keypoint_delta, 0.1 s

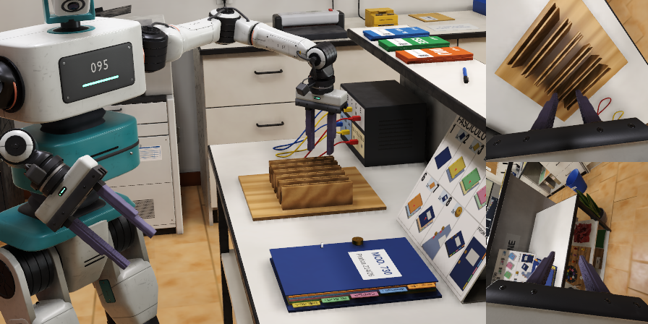R -207 573 1239, 74 65 -19, -67 73 -11, 60. L 181 672 2037, -1 99 13, -85 -8 51, 45. Base. Camera 786, -1 33 95, 100 4 0

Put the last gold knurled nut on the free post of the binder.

R500500500 L499505523495502482504499500 B500500500
